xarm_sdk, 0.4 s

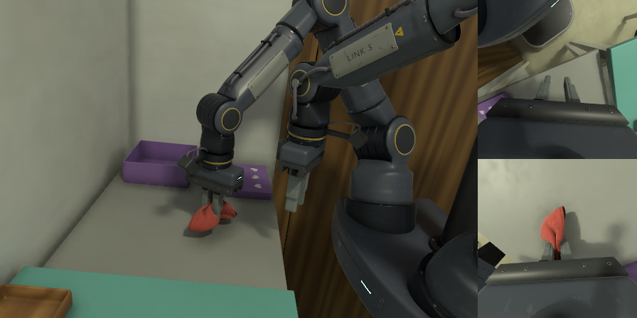R 461 -106 38, 0 0 -100, 80 -60 0, 10. L 314 -23 124, 0 0 -100, 60 80 0, 26. Base. Camera 528 574 445, -15 -92 -37, -99 13 10
right.set_servo_cartesian([460.8, -106.2, 38.0, -180.0, 0.0, 53.2])
right.set_gripper_position(77)
left.set_servo_cartesian([313.9, -22.9, 123.7, 179.9, -0.1, 143.2])
left.set_gripper_position(203)
base.move(0.0, 0.0, 0.0)

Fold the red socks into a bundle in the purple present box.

right.set_servo_cartesian([474.0, -139.9, 117.5, -180.2, -0.3, 56.7])
right.set_gripper_position(39)
left.set_servo_cartesian([313.7, -22.9, 123.7, 179.8, -0.1, 143.2])
base.move(0.1, 0.0, 0.0)
